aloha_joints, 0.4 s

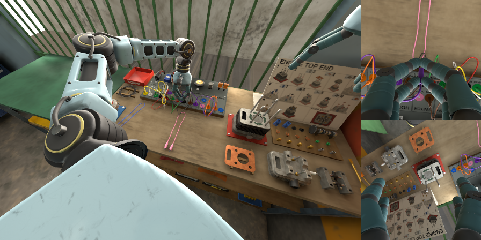R joints 126 -11 -127 24 -36 107 121, 548 -24 1226, 0 0 -100, 0 100 0, 112, tips 19 -66 131, 19 66 131, -19 66 131, -19 -66 131. L joints 105 65 -114 88 -73 88 140, 459 368 955, -20 -12 -97, -51 86 0, 0, tips 19 5 130, 19 -7 130, -19 -9 131, -19 9 131. Torso joints 707. Base. Head 43 54. Camera 108 52 1398, 43 40 -81, 68 -74 0
[1.832, 1.131, -1.988, 1.528, -1.270, 1.539, 2.448, 0.00, 0.019, 0.005, 0.130, 0.019, -0.007, 0.130, -0.019, -0.009, 0.131, -0.019, 0.009, 0.131, 2.205, -0.199, -2.225, 0.421, -0.636, 1.866, 2.119, 1.00, 0.019, -0.066, 0.131, 0.019, 0.066, 0.131, -0.019, 0.066, 0.131, -0.019, -0.066, 0.131, 0.707, 0.000, 0.000, 0.000, 0.744, 0.938]

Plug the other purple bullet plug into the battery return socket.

[1.859, 1.344, -1.983, 1.577, -1.609, 1.322, 2.277, 0.00, 0.019, 0.001, 0.128, 0.019, -0.001, 0.128, -0.019, -0.001, 0.128, -0.019, 0.000, 0.128, 2.204, -0.200, -2.226, 0.419, -0.637, 1.866, 2.118, 1.00, 0.019, -0.066, 0.131, 0.019, 0.066, 0.131, -0.019, 0.066, 0.131, -0.019, -0.066, 0.131, 0.707, 0.000, 0.000, 0.000, 0.744, 0.938]
